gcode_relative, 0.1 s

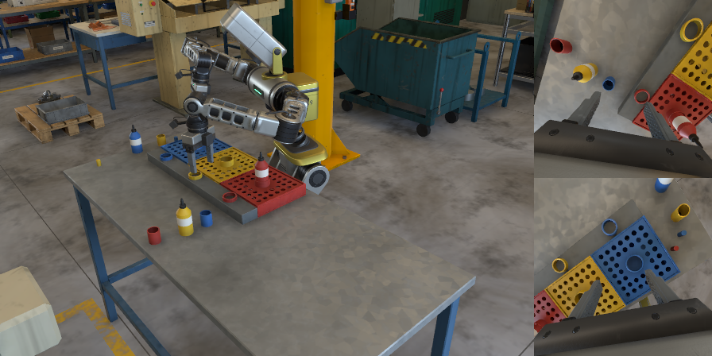R 357 -86 221, 24 -1 -97, -7 -100 0, 76. L 454 366 202, 0 0 -100, -81 -58 0, 75. Base. Camera 758 1774 904, -31 -82 -47, -93 37 -4

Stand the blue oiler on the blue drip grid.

T1 G91 G1 X6.6 Y-6.3 Z-1.0
